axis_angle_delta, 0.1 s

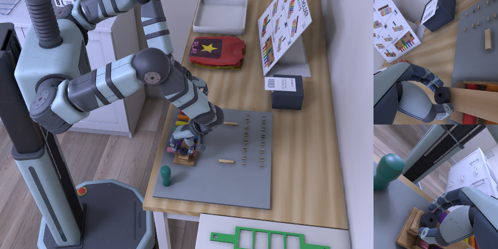R 410 -139 853, 0 -1 -100, -87 49 0, 30, tips 12 18 105, 20 61 105, 5 60 105, -8 34 55. L 485 102 852, 0 0 -100, -85 -53 0, 30, tips 13 -18 104, 20 -60 105, 5 -60 106, -8 -33 55. Base. Camera 379 -1062 1908, 4 70 -71, 100 -9 -4

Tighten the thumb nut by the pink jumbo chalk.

right position: 0.1 -0.1 -0.1; rotation: 0.01 0.01 -1.00 3.7; gripper: 0.9; thumb: 0.1 0.5 0.0; index: 0.0 -0.5 0.0; middle: 0.0 -0.5 0.0; ring: 0.0 0.0 0.0
left position: 0.0 -0.1 0.0; rotation: 0.02 0.10 -0.99 3.6; gripper: 2.0; thumb: 0.0 -0.5 0.0; index: 0.0 0.6 0.0; middle: 0.0 0.6 0.0; ring: 0.0 0.0 0.0
base: 0.0 0.0 0.0
